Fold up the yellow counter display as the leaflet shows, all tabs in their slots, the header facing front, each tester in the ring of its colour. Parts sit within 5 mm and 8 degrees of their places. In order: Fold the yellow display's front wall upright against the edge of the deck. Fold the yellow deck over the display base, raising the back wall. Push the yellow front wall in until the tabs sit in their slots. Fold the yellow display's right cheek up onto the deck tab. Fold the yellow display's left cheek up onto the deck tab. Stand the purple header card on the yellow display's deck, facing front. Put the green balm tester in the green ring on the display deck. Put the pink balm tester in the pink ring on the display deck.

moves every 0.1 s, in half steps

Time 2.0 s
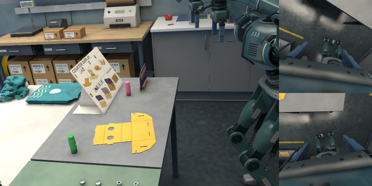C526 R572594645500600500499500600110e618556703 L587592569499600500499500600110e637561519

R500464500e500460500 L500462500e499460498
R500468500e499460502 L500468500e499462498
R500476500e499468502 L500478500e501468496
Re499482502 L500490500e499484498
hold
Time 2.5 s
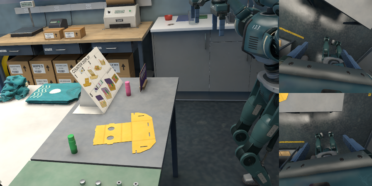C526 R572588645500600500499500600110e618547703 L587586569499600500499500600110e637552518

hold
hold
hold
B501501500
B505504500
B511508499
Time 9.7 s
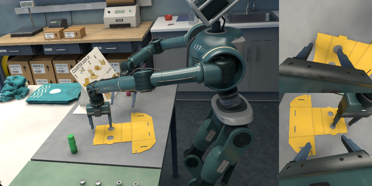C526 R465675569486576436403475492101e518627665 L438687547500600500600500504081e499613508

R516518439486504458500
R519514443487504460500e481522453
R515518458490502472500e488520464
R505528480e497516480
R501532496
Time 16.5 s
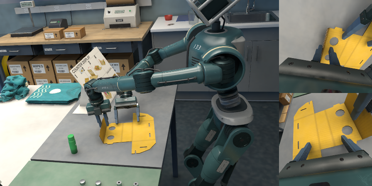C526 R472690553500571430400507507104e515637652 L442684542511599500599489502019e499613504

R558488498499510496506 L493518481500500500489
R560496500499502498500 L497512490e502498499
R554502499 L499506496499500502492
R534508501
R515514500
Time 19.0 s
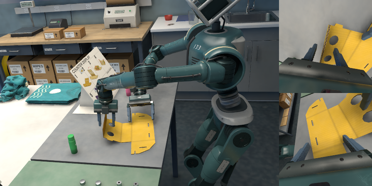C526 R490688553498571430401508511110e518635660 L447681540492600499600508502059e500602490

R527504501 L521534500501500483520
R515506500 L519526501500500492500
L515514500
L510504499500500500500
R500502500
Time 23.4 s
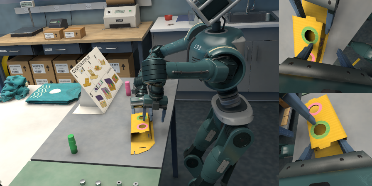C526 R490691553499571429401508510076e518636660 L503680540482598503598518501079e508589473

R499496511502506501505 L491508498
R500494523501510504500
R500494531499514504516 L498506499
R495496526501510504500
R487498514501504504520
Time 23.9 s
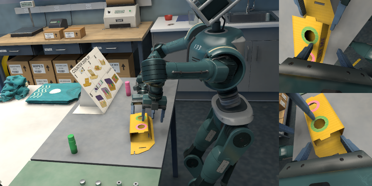C526 R490689559491571431402505519095e521634666 L502680540482598503598518501079e508589473

R482500503501498504500
R481502497501492504500 L500506500
R486502494501490502500
R493502490501490502500
R498502480501486502500
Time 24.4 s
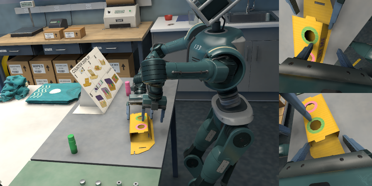C526 R486690558493572431401502513110e520634664 L502680540482598503598518501079e508589473

R500502469501484502500
R501504466501482504500
R504502470499482504489e484502471
R505502480e489498482
R502500493500498500490
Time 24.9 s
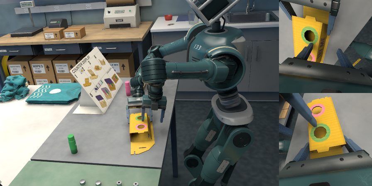C526 R487690551501572430400500498100e516635657 L502680540482598503598518501079e508589473

R499500496
R501500496500500500493 L500510500
R499500496
R499500496500498500495
R499500496
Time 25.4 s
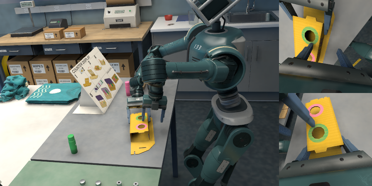C526 R486690551501572430400500498089e515635656 L502680540481598503598519501079e508589473

R499500496500500500495 L500512500
hold
R497500497
hold
R499500496499500498504 L500512500
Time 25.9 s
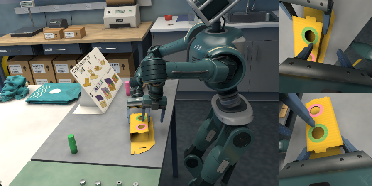C526 R486690551501572431400499498087e515635656 L502680540481598503598519502079e508589473

L500514500
R501500498499500498507
hold
R501502502499502498506
L498508501
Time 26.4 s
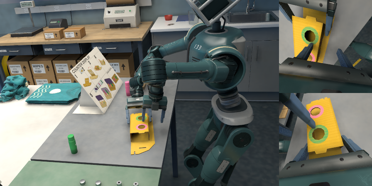C526 R486690550501572430400500498103e515635656 L502680540481598503598519502079e508590473

R498502501500500500500 L498502501
L498498501
L498494501
hold
hold
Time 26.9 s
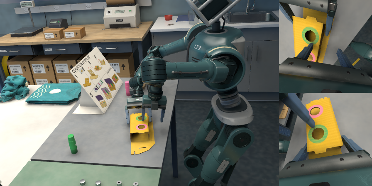C526 R486690550502572430400500498103e515635656 L502680540483598503599517501079e508589473

hold
R500492508 L495498497
R500482516 L490498493
R500468531 L484498486498500501500e506492492
R499458542502502499500 L478500481e507492490
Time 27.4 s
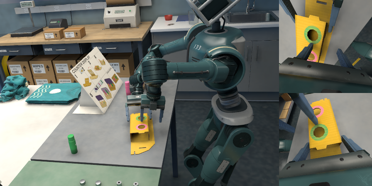C526 R486686554501572430400500498103e517633660 L500679538483599503599517501079e509589472

R497458549505512495500 L474498480498500501500
R495468549509524489491 L471498479
R493482550515540481500 L473500478498500501500
R493492548522556473485 L476502480496500501500
R493498548525564470500 L482506486
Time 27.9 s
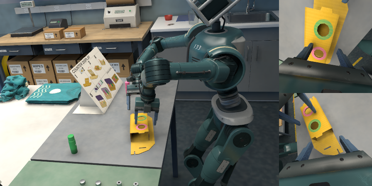C526 R485679567492580440405512528085e520624668 L493679533483599501599517501079e511588468

R494502543525566470492 L490512493e500516492
R493508533525566470500 L497516497
R491514521526566468494e472482468 L500516500
R486520510526568468500e464484454 L500518500
R487522504527568470493 L500520500
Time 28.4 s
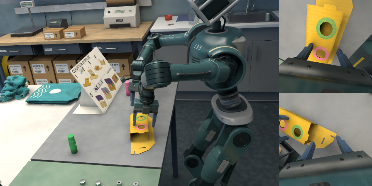C526 R483681575487594468445520581071e514618663 L492680532481598500598519501079e511590467

R487522499525566470500
R489522499523562471496 L502520499500500494500
R492522500519550478500
R496524499514536484500
R498520499508520492500
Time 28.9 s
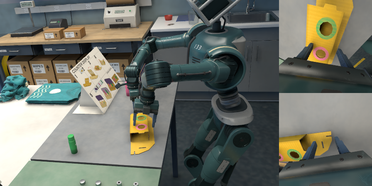C526 R481687575499600491495509599060e508620649 L492680532479598500598521501079e511590467

R498514499
R496508501500500500500
hold
hold
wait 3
R496502499
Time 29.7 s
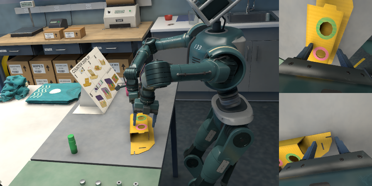C526 R481689575500600492498508600060e507620649 L492681532479598500598521501079e511590467

hold
hold
hold
R495516497501500498500
R492530492
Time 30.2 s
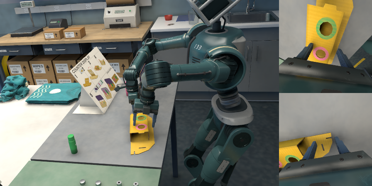C526 R480691575500600493498507600060e507621648 L492681532479598500598521501079e511590467

R493528490
R497516490
R499508488
R500508484e494496487
R500504484498500499500e495494489
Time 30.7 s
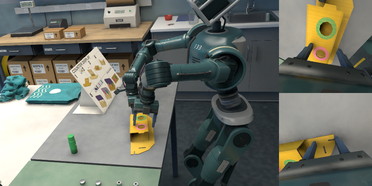C526 R479693573500600495498505600061e506622644 L492681532479598500598521501079e511590467

R499500488e499500496
R499488488494500500500
R500472485
R498458480492498500500
R499452475491498498500
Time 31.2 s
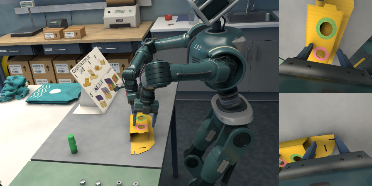C526 R479687572501600493498507600061e506620645 L491681532479598500598521501079e511590467

R499450467491500498500
R501460468492500500500
R500482492490498501500
R500510521491498498500
R499544534
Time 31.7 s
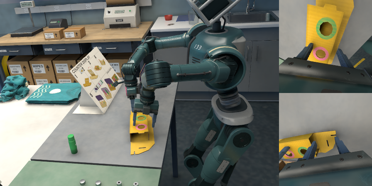C526 R479682572501599488498512599060e506618647 L491681532479598500598521501079e511590467

R497566526e512526520
R499556504
R498522486498500501500
R499478473487500499500
R498444469475500501500
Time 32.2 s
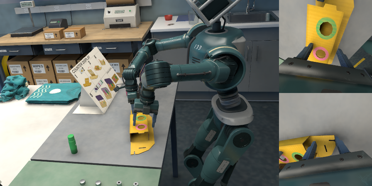C526 R480687571501598482499518598061e508622648 L491681532479598500598521501079e511590467

R499434459469500500500
R499442451470500498500
R499454446473500499500
R497462447477500500500
R499472452485500500500e490492480
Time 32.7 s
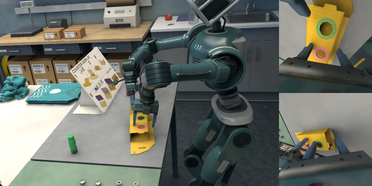C526 R480673558501592460498540591060e508622650 L491681532479598500598521501079e511590467

R499480459e489490476
R498490465e488492472
R498498469e491500476
R498502478
R498502484
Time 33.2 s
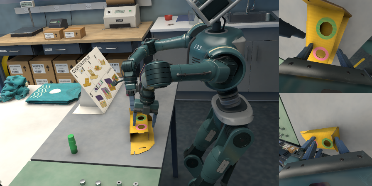C526 R480671551501591459499541591061e506620644 L491681532479598500598521501079e511590467

hold
hold
R497502503
R498502515
R497502519
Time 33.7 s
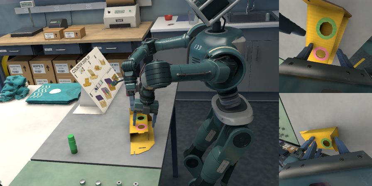C526 R480671553501591459498541591060e506620645 L491681532479598500598521502079e511590467

R496502516
hold
hold
hold
R498502501 L504510499
R498502501499500498513 L503498497500500492500
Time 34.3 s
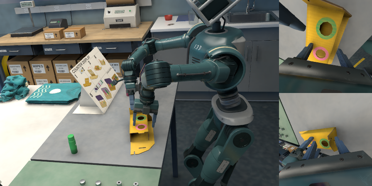C526 R479672554501591458499542591060e507621647 L491680532480598500598520501079e511590467

R499506498502500499500 L503474487500494492500
R503510497504500501515 L499452473502484493497
R505518495509500502500 L497450453506464492500
R504528491515500500500 L494462435508442492494
R503532487516500500500 L493478425510428491500
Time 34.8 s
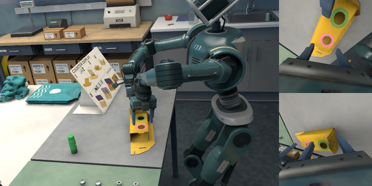C526 R480676552501594466498534594078e506621643 L491670520487599500593512534072e520587457

R503532487516500500500 L490490422509420489496e552526440
R501528489513500501500 L486504429509416489500
R499524490508500500500 L481518439509416489497
R498522494504500501500 L475530449509418489500
R501520496 L473538456509418489496e511520487
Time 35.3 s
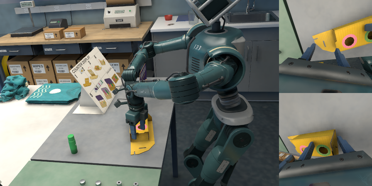C526 R480683550501597474498526597077e504622635 L486674503497600504543498590061e530594445

R501518498 L475542461507424490500
R501518498 L476542467506434492500e506530490
R500522500 L483546478505454495500e502534493
R500524500 L489546489503474497500
L493538498502490499500
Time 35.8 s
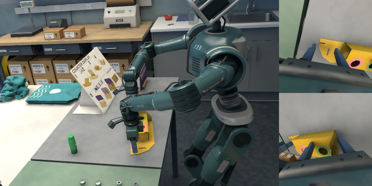C526 R480683550500596471498529596077e504623636 L481685497500600509499491600061e530601444

L498524499
L499512498
L498506499500500500500
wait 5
L498502499
R502522499508500498500
hold
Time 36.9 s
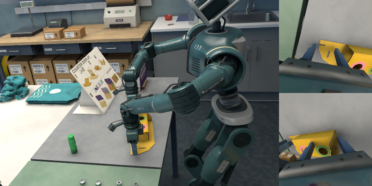C526 R480683550501596471498529596077e504623636 L481687497499600509498491600061e529603444

hold
L497516503
L498528507499500498500
L498524507
L496512509
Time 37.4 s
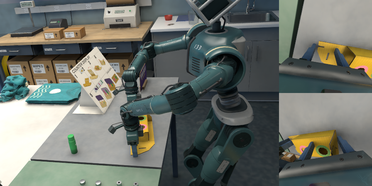C526 R480683550501596471498529596077e504623636 L481691499500600508498492600061e528604446

L497510513
L499508517
L499506517504502501497
L497502513
L499488511506500498497
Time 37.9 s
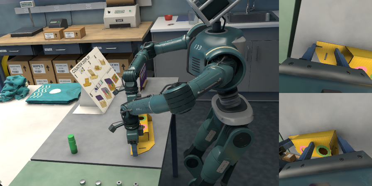C526 R480683549501596471498529596077e504623636 L481691500500600507498493600062e526604447

L497474513
L497458518506502500500
L497450526509502502500
L497452532511500501500e504480499
L497460532511500501500
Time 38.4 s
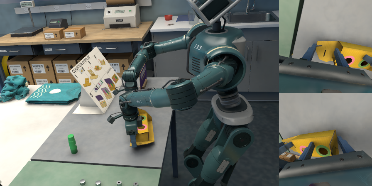C526 R480683550501596471498529596077e504623636 L481679503500600509497491600060e528600446

L498482509510502499500
L498512480510502499500
L499548467
R501522502 L499566473
L499554496
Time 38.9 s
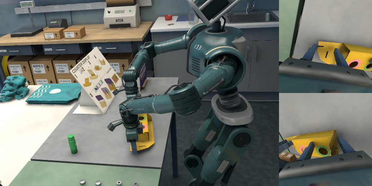C526 R480683550501596471498529596078e504623636 L481687499500599514498486599059e530603443

L497522513
L498478523513500501500
L498444530525500501500e521488486
L497436542532500501500
L495444549529500500500
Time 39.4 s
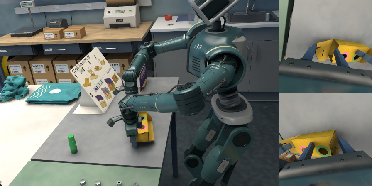C526 R480683550501596471498529596078e504623636 L481678506499595530498470595059e533603442

L496454553527500501500
L496460553525500501500
L497470547
L496480538
L497490534502500499500
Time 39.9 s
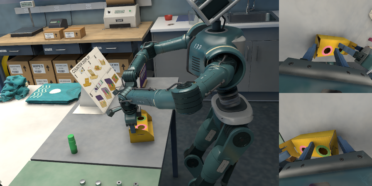C526 R480683549501596471498529596078e504623636 L480669518499591542498458591059e532602442

L497498528
L498502521e485494513
L498504515e490490509
L499504511e493496506
hold
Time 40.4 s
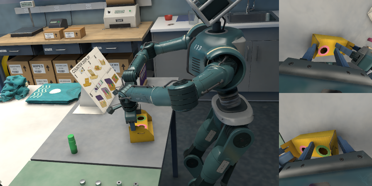C526 R480683549501596471498529596077e504624636 L480669521499591541498459591060e529601445

L499502498
L500502485
L499502482
L498502484
L498502492
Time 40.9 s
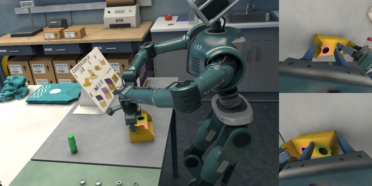C526 R480683549501596471498529596078e504623636 L480669519499591543498457590059e531601443

hold
hold
hold
R503508503 L499494488500500500506
R501492504 L499484475500502500514
R502462508e494466500 L505470459498512507500
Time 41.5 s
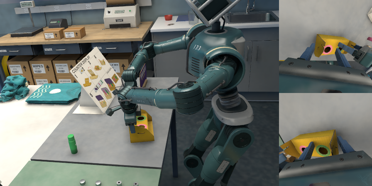C526 R480682550502596473498527596078e504623636 L481667515499591542500458591072e533601442

R500430515 L514464448497524518514
R502422537502498501500 L526466445494540529500
R507432562502494501497 L535472448490556538509
R516452593505488503500 L538474452490564544500
R524470614506482507495 L539476454488566547500
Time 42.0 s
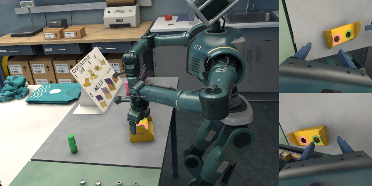C526 R483665566501597476492524597071e506613648 L489659501487591538552473581090e551603433

R528480623507478509500e551482606 L539476456488566547500
R531484624507478509496e560482604 L537478461489562543500
R531486626508476506500e570482601 L527484470492546531500
R532488628508476506497 L517490481495530518500
R531486626508476508500 L508496492498514509500
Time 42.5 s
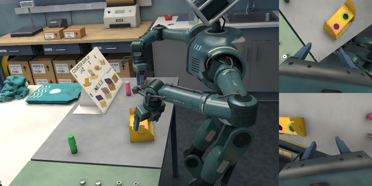C526 R491660600498598482470517594064e523609675 L496654493477589539585499552090e570608429

R531486626508476508496
R531486626508476508500 L500502500500500500500
R530486629508476508496
R529486627508476508500
R531486624508476508496 L500500500
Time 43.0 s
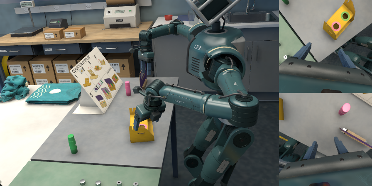C526 R499656634493599487449507586052e552608694 L496654493476589539586500552090e571608429

R528486623508478508500
R528488613508480506500
R519490584505484505500
R513494553505490503500
R505498526502496501500
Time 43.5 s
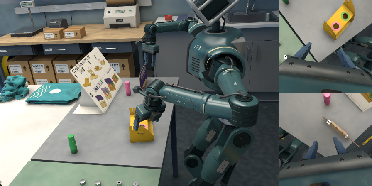C526 R505653657490599491437501578052e575607698 L496654493476589539586500552090e571608429

hold
hold
R500500500
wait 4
R502500499 L502500501
hold
